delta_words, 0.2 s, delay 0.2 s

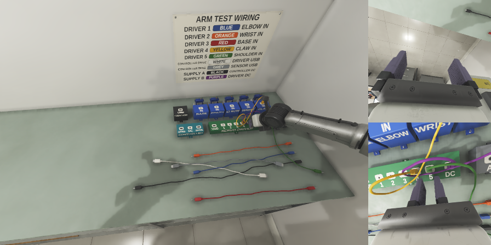R 352 574 444, -5 88 46, 99 0 10, 22. L -386 253 10, 0 100 0, 98 0 17, 94. Base. Head -10 52. Camera 1472, 0 79 62, 100 0 0

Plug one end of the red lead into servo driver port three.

R left 38 up 29 near 73 tipnear 14 cw 10 tipleft 9 open 4 L right 0 B500500500 E500500
